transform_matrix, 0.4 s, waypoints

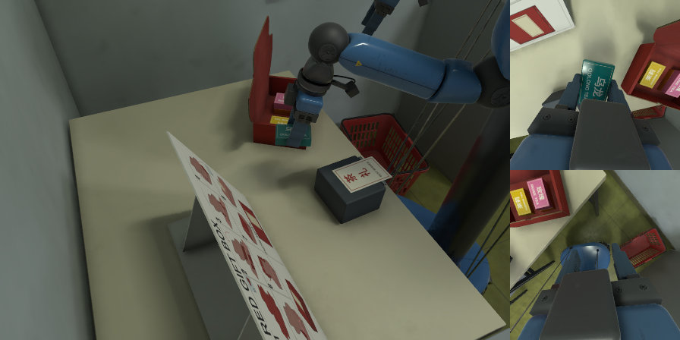R 289 -201 1008, 34 0 -94, 0 -100 0, 61. L 434 233 952, 22 4 -98, 15 -99 -1, 51. Base. Camera 378 922 1537, 14 -68 -72, -98 -21 0
right matrix: 0.940 -0.001 0.341 0.289 -0.002 -1.000 0.003 -0.201 0.341 -0.004 -0.940 1.008; gripper: 0.061
left matrix: 0.965 0.147 0.216 0.434 0.142 -0.989 0.040 0.233 0.220 -0.008 -0.975 0.952; gripper: 0.051
base: 0.000 0.000 0.000

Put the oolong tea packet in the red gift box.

right matrix: 0.940 -0.001 0.341 0.289 -0.002 -1.000 0.004 -0.200 0.341 -0.004 -0.940 1.008
left matrix: 0.975 0.038 0.220 0.468 0.038 -0.999 0.007 0.097 0.220 0.002 -0.976 0.911; gripper: 0.049
